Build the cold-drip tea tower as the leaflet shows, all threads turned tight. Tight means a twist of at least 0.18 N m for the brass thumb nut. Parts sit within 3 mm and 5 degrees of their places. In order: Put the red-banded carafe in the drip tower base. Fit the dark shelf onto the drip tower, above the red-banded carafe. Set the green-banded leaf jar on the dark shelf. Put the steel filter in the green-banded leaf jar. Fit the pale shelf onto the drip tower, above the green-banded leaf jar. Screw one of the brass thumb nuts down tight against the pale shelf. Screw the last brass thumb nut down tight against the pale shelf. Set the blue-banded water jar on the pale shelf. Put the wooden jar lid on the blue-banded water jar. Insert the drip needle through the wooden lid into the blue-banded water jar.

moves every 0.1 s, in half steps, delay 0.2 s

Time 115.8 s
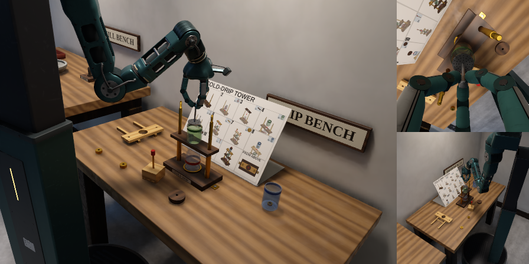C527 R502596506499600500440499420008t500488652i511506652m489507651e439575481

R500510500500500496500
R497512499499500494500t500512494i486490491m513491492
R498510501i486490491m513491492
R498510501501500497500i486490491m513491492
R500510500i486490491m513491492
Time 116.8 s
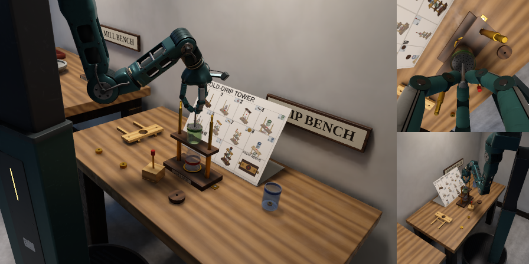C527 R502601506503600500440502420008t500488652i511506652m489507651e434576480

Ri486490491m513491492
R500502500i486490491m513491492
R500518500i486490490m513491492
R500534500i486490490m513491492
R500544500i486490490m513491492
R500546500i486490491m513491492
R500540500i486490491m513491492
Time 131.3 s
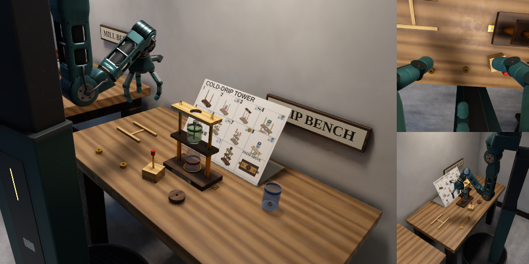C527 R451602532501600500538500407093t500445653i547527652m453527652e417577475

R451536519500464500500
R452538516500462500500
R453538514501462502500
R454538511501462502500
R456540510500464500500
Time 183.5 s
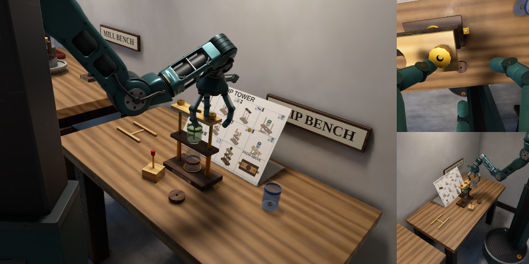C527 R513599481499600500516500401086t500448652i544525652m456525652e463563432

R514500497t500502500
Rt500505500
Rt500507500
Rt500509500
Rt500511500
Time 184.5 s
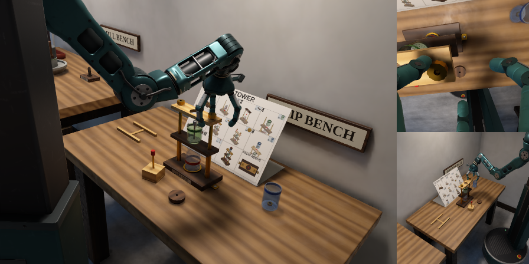C527 R518599483500600500515500401089t500443653i544525652m456525652e466560434

R522500474t500517499
R508500471t500517499
R490500473t500512499
R481498485t500499500
R474498496t500492500
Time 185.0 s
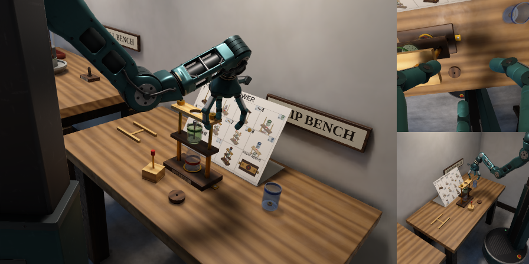C527 R522599478500600500514500401079t500458652i544525652m456525652e468559432

R472500504t500490501
R471502510t500491501
R473502518t500488501
R476502524t500486501
R490502529t500484501
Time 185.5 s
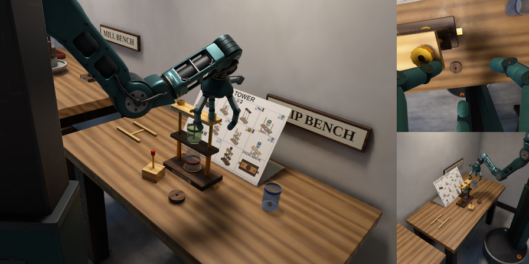C527 R516599477500600500514500401079t500458652i544525652m456525652e464563430

R506502530t500484501
R521502522t500487500
R531500510
R532500498t500504500
R529498490t500508500
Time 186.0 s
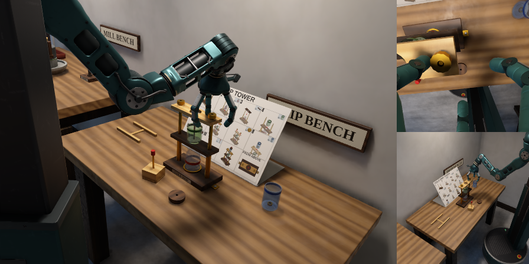C527 R515599482500600499515499401091t500441652i544525652m456525652e463562433

R521498487t500511500
R519498487t500513500
R512500503t500514500
R502500530t500512499
R475498540t500507499
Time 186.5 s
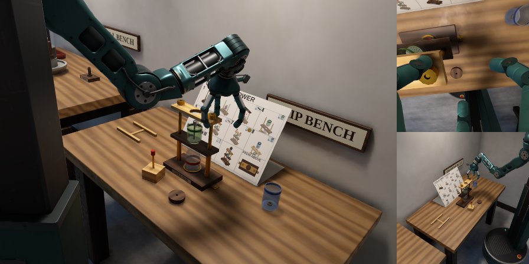C527 R522599481500600500514500401088t500445653i544525652m456525652e468559433

R442498526t500499500
R438502498t500495501
R466500466
R499500460
R520500479
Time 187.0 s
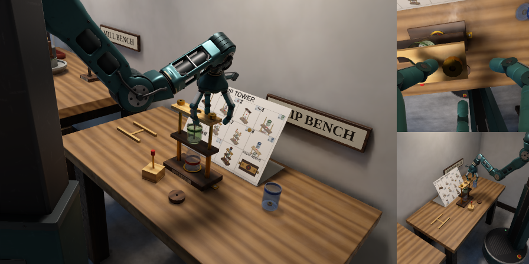C527 R513599485500600499514499401084t500451652i544525652m456525652e463562435

R530500500t500499500
R538500505
R542500499t500505499
R541500487t500508499
R531500494t500510499
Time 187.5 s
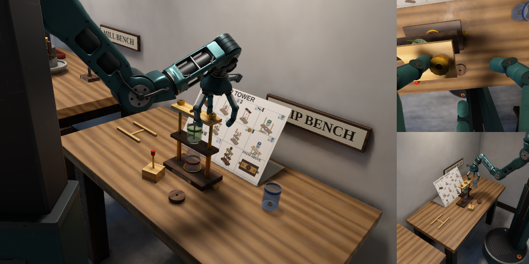C527 R517599483500600500516500401090t500442653i544525652m456525652e465561433

R510500523t500511500
R484498549t500509500
R462498557t500501500
R461500545t500497500
R480502521
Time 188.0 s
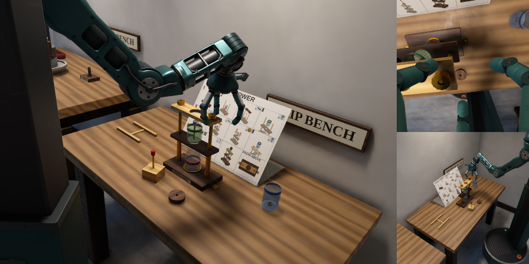C527 R520599488500600500514500401083t500453652i544525652m456525652e469557437

hold
R502498496
R500498498
hold
hold
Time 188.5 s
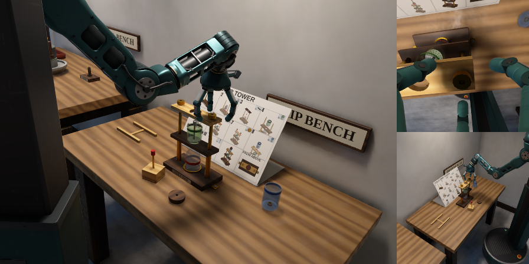C527 R516599492500600500514500401085t500449652i544525652m456525652e466558439

hold
R500500502
hold
hold
hold
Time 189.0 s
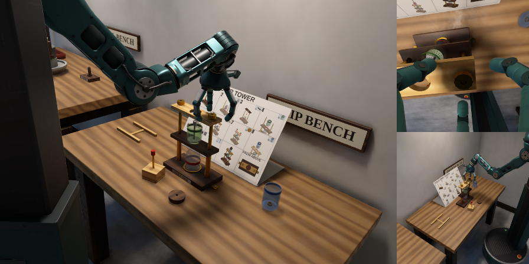C527 R516599493500600500514500401085t500449652i544525652m456525652e466558439

R483500479
R471500456
R480502444
R500500450
R512500473
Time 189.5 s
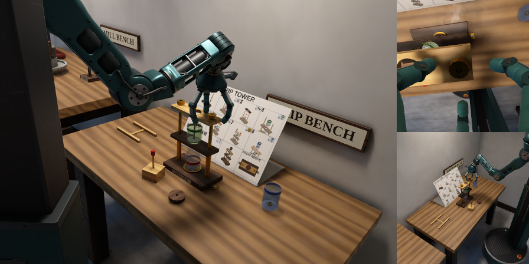C527 R512599487500600500514500401085t500449652i544525652m456525652e463561436

R518500495
R526502504
R534500502
R536500495
R537500485t500506501
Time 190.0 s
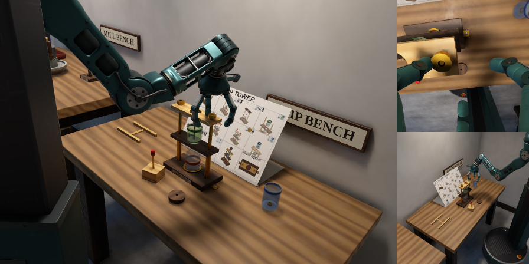C527 R515599483500600500516500401088t500445652i544525652m456525652e464562433

R532500480t500509501
R523500486t500512500
R505500514t500513500
R487500547t500510499
R470500562t500504500
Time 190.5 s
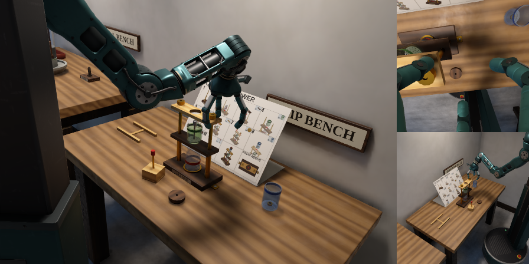C527 R523599481500600500514500401085t500449653i544525652m456525652e469559433

R460502555t500498500
R470500532t500495500
Rt500495500
hold
Rt500498500
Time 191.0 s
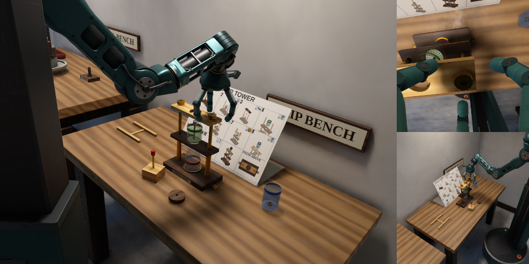C527 R516599493500600499514499401084t500451652i544525652m456525652e466558439

hold
hold
R500500502500486500500t500506500i495497500m505497500
R500498500500472500500t500512500i490494500m510494500
R500498500500466500500t500512500i490494500m510494500
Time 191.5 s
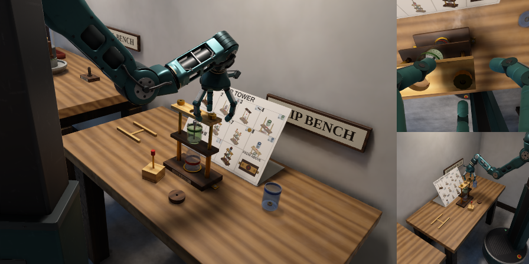C527 R516599492500600500516500401085t500449652i544525652m456525652e466558439

R500502500500466500500t500512500i490494500m510494500
R500502500500466500500t500512500i490494500m510494500
R500502500500466500500t500512500i490494500m510494500
R500500502500466500500t500512500i490494500m510494500
R500500500500466500500t500512500i490494500m511494500
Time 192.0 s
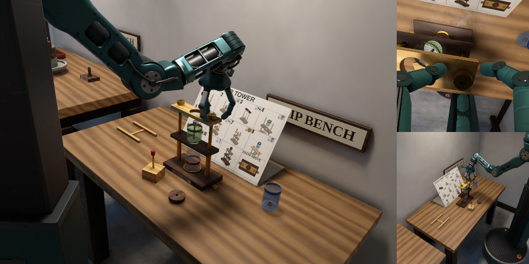C527 R516599492500600500545499411051t500467653i530517652m470517653e469555441

R498500500500466500500t500512500i489494500m511494500
R500500500500466500500t500505500i490494500m510494500
R500500500500466500500t500501500i495497500m505497500
R500500500500468500500t500507497i493496496m508495496
R500502502500480502500t500520490i479488486m523487485
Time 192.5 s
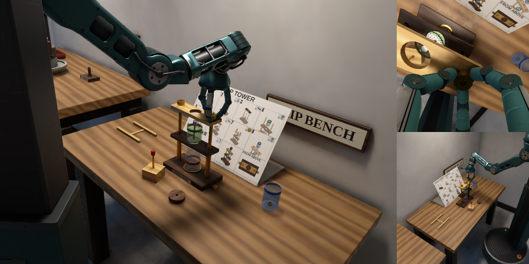C527 R516599493501600500571499430024t500480653i517510653m482510654e473550443

R500500502t500530482i467481474m534480473
hold
Rt500529483i467481475m534480473
R500498500t500529482i466480473m535479471
Rt500530481i465480472m536479470
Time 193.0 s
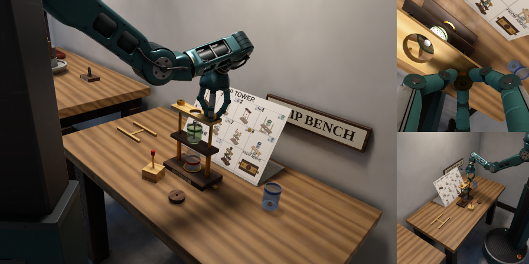C527 R516600493500600500579500439020t500483652i516509652m484509652e475547445

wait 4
R502496498
hold
hold
R502496498500522498500t500532479i463478469m538477467
R502496498500544498500i463478468m538477466
R500496498500552500500m538477466
R500496498500554500500i463478468m538477466
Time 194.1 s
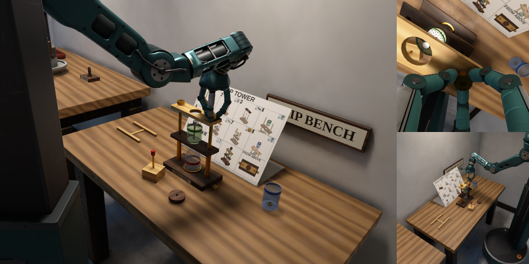C527 R516600492500600500572500431020t500483652i516509652m484509652e474549444

R500496498500554500500
R500496498502552498500
R500496498502552498500
R500496498500554500500
R500496498500554500500
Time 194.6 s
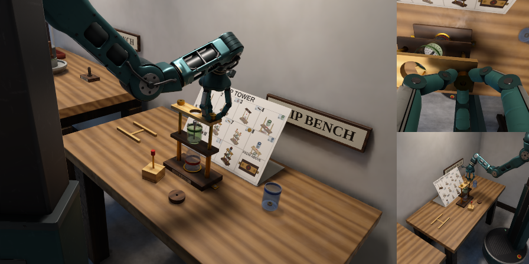C527 R516600492500600500531500405019t500483652i516509652m484509652e468556440

R500496498500554500500
R500496498500554498500i463478468m538477466
R500496498500552498500i463478468m538477466
R500496498500540500500i463478468m538477466
R500496498500528500500i463478468m538477466
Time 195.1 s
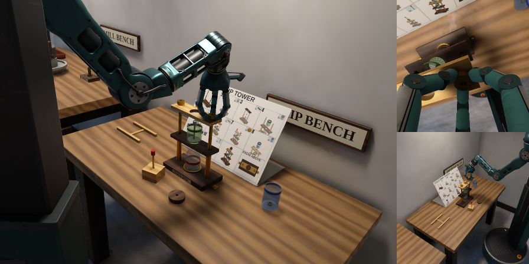C527 R516600492501600500483500401019t500483652i516509652m484509652e462561438

R500496498500522500500i463478468m538476466
R500496498500520500500t500533478i463478468m538476465
R500496498500520500500i463478468m538476466
R500496498500522498500i463478468m538476465
R500496498500522498500t500532479i463478468m538476466
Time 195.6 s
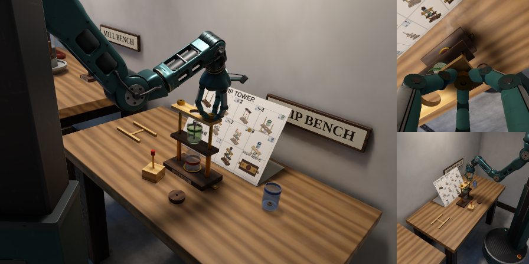C527 R516599492500600500463500407020t500483652i516509652m484509652e460562438

R500498496500522500500i462477467m538476465
R500496494500520500500t500529480i461476466m538476465
R499496492500520500500t500529481m538476465
R496498494500520500500m539476465
R496498494500520500500
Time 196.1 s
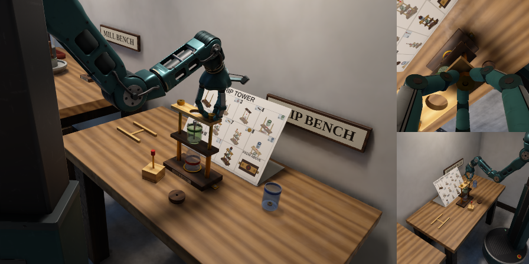C527 R516599493501600500448501415019t500486651i517510652m483510652e458563438

hold
R494498496
hold
hold
R498498498500500500500t500527482i462479467m541476464
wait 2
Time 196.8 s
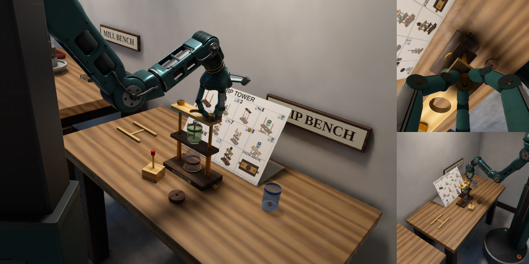C527 R517599493501600501440501420019t500486651i516509652m482511653e457563438

Ri462479467
R498498500500500500500i461479467
Ri461480467
R498498498i461480467
Rt499526483i461480467
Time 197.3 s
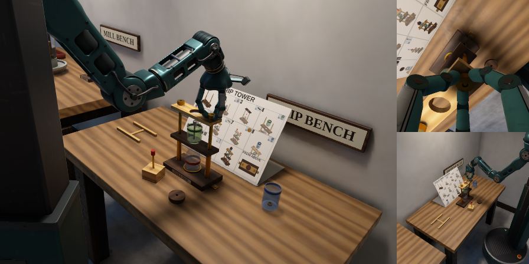C527 R517599493501600501442501419019t500487651i516509652m482511653e458563438

R498500500500500500500i461480467
Rt499526483i461480466m542476463
Rt499526483i461481466
Rt499526483i460481466m542477463
Rt499521487i467484475m536480473
Rt500509496i486493493m516491493
Rt500499500i500500501m500500501
Rt500499500i501500500m499500500
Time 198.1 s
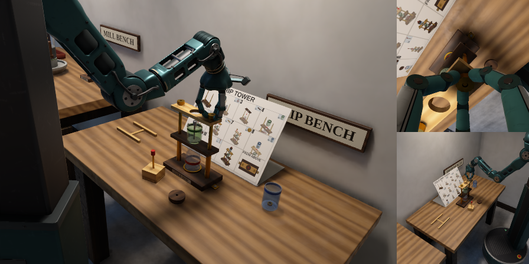C527 R517599493501600501442501418019t500486651i516509652m481511653e458563438

Rt500498499i501501499m499501499
Rt500498499i501501499m499501499
Rt500494500i503502499m497502499
Rt500491501i505503500m496502500
R500498500m498501500
Rt500495501i502501500
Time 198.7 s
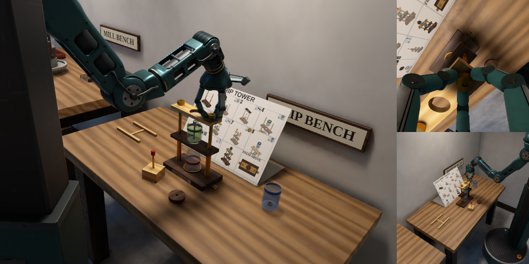C527 R517599493501600501442501419027t500482651i519511652m479512653e458563438

hold
hold
R498480498498506500500t500494501i505503501m496503500
R496462494498508502500t500488501i510506501m491505500
R507448490t500484500i514508500m486508499
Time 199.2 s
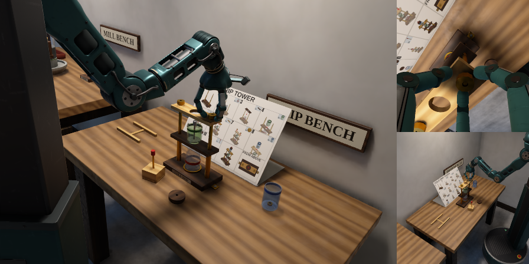C527 R517599493501600501441501419036t500474652i523513652m477514653e458563438

R525444482500498500500m489506500
R550452468
R573466455t500497500
R586482448500502500500
R588494446500506500500
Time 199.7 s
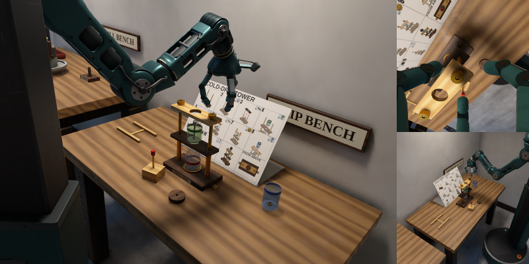C527 R524586487501600500440501420068t500458652i537521652m463521653e464559439

R588506448500508500500
R588512448500508500500
R586516448500510498500
R586516448500510498500
R578516449500508498500
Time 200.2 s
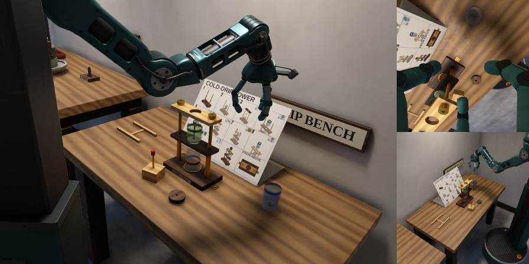C527 R548586473500600500435500424070t500457652i537522652m463521653e478550435

R567516457500506498500
R550512470
R534506480500502498500
R515504489
hold
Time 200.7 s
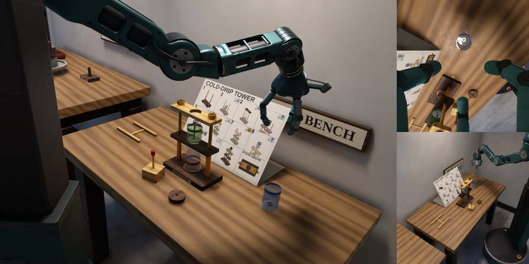C527 R566590462500600500431500428070t500457652i537522652m463521653e490538430

hold
hold
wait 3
R498502502
hold
hold
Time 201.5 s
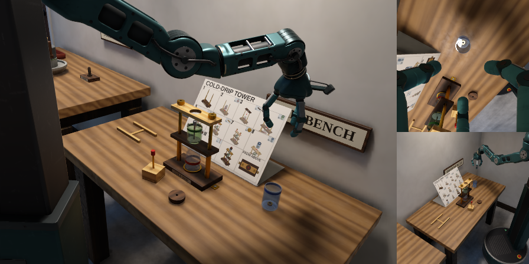C527 R567591461501600500431501428070t500457652i537522652m463521653e491537429

hold
R500502500
R500510500e502508500
R500522500e502520500
R500534500e502532500
R500542500e502538500
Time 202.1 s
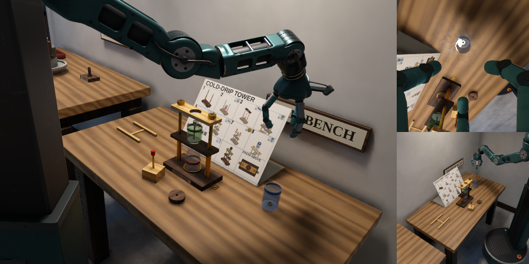C527 R567592461501600500431501428070t500457652i537522652m463521653e491538429

R500546500e502540500
R500546500e502538500
R500538500e502538500
R500536500e500538500
R500536500e500538500
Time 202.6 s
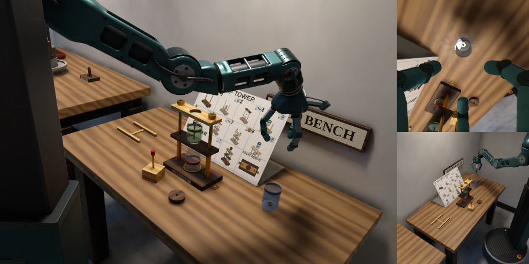C527 R567603461501600500431501428070t500457652i537522652m463521653e491547429

R498536500e500538500
R500534500e500536500
R500536500e502536500
R500538500e502538500
R500540500e500540500
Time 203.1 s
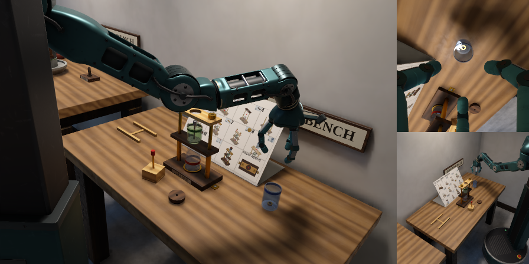C527 R567613461501600500431501428070t500457652i537522652m463521653e491558429

R500538500e500540500
R498540500e500540500
R498536500e500538500
R500536500e502536500
R500534500e502536500
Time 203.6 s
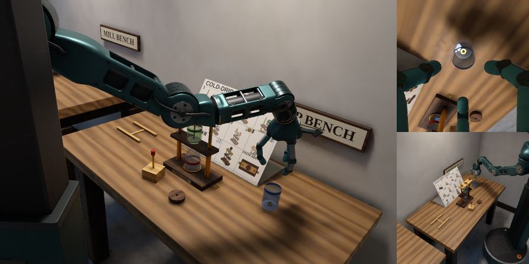C527 R567624461501600500431501428070t500457652i537522652m463521653e491568429

R500534500e502536500
R500534500e502536500
R500530500e502536500
R500518500e502530500
hold
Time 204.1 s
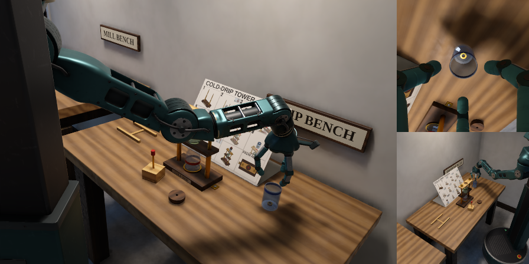C527 R567634461501600500431501428070t500457652i537522652m463521653e491578429

hold
hold
hold
R498514500
R498528498500500502500
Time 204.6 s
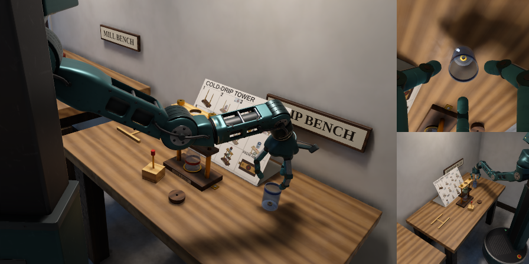C527 R567636461501600500431501428070t500457652i537522652m463521653e491582429

R498538498
R500540498
R500536500498500500500
R500526500
R500514500
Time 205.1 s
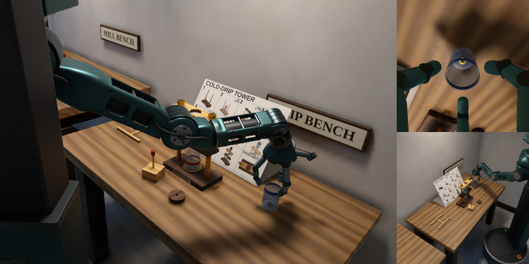C527 R566643461500600500431500428070t500457652i537522652m463521653e491581429

hold
hold
hold
Rt500506500i496497500m505497500
Rt500511500i491495500m510494500
Rt500512500i490494500m511494500
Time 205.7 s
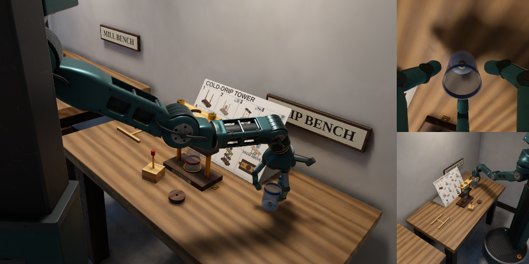C527 R567647461500600499431499428070t500457652i537522652m463521653e492581430

Rt500501500i498499500m502499500
Rt500504498i494497498m507496497
Rt500510497i489494496m513493495
Rt500514496i484491494m517490493
Rt500512496m515491494
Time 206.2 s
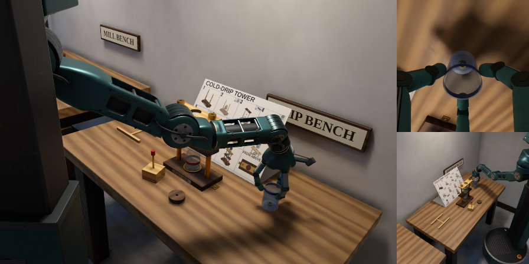C527 R567647461500600499431499428051t500465652i530517652m471517652e492581430

hold
hold
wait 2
R500496500
R500488500e500490500
R498478500e500478500
